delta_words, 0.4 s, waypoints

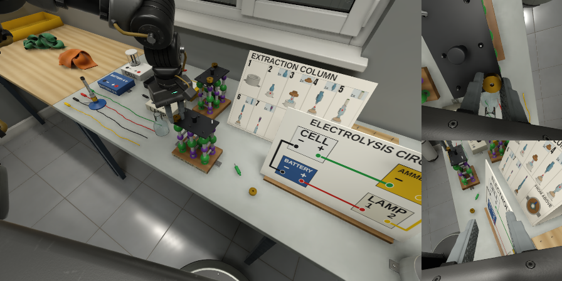R 400 223 209, -56 64 52, 68 0 73, 41. L -107 404 432, 0 100 0, -87 0 -50, 25. Base. Head 13 50. Camera 592, 0 77 64, 100 0 0

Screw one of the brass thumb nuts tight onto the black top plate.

R right 1 L right 1 up 1 ccw 7 open 15 B500500500
